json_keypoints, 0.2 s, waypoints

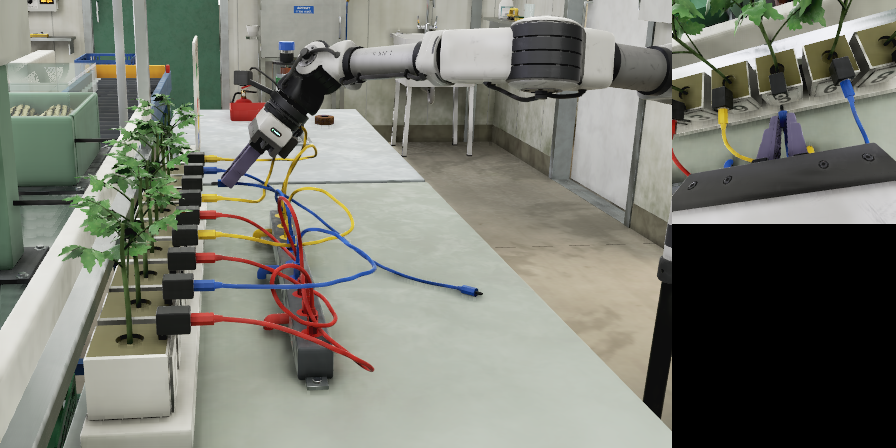R 919 -288 122, 62 -15 -77, -24 -97 0, 10. Base. Camera 1233 958 432, -35 -89 -29, -93 36 2
{"arm": {"points": [844.2, -270.1, 214.3, 922.5, -273.6, 122.2, 915.5, -302.8, 122.2]}, "base": [0.0, 0.0, 0.000]}

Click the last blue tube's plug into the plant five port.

{"arm": {"points": [847.5, -272.5, 214.3, 924.8, -280.8, 122.2, 920.0, -300.5, 122.2]}}
